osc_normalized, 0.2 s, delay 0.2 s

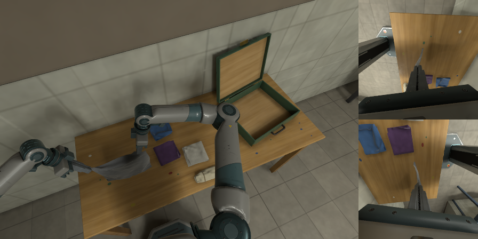R 532 -41 311, -7 31 -95, -97 18 13, 2. L 530 207 312, -7 -31 -95, 97 19 -13, 2. Base. Camera 102 -125 1168, 52 -16 -84, -36 -93 -4

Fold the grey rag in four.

[-0.166, 0.003, 0.006, 0.000, 0.000, 0.000, 0.96, -0.168, 0.003, 0.005, 0.000, 0.000, 0.000, 0.95, 0.000, 0.000, 0.000]
